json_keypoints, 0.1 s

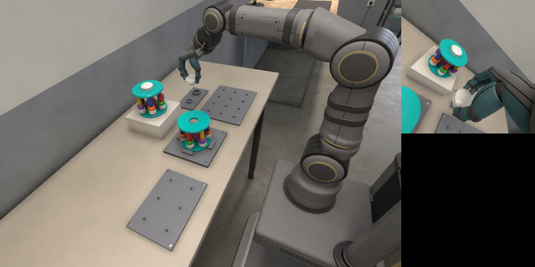R 488 -85 202, 0 0 -100, 97 -24 1, 35, tips 13 15 104, 17 62 105, 3 63 105. Base. Camera 163 454 545, 36 -63 -68, -90 -44 -7
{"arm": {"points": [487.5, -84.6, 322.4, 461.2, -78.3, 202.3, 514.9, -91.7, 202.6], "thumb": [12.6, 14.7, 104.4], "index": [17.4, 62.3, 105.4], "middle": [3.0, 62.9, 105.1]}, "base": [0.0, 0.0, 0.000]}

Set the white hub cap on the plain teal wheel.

{"arm": {"points": [462.4, -31.9, 292.3, 442.4, -27.1, 172.4, 482.1, -37.0, 172.3], "thumb": [12.9, 23.8, 103.3], "index": [17.1, 57.0, 104.5], "middle": [3.2, 59.4, 104.3]}, "base": [0.1, 0.0, 0.000]}
